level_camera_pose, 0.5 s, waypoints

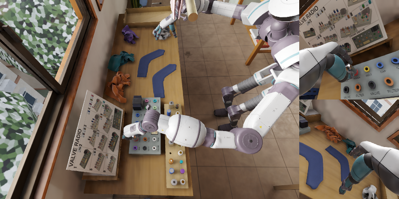R 65 816 1033, 0 100 0, -100 0 -4, 119, tips 21 -14 152, 30 130 154, 6 130 155. L -162 944 309, 0 100 0, 99 0 17, 28, tips 21 -34 153, 34 -82 154, 9 -83 154. Base. Camera 1867, -6 86 51, 100 7 0
R516704508500600500400500496119t500500500i500500500m500500500 L460736327500600500599500517028t500500500i500500500m500500500 B500500500

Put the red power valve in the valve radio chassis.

L479725334500600500599500517039t501506500i500495500m500496500
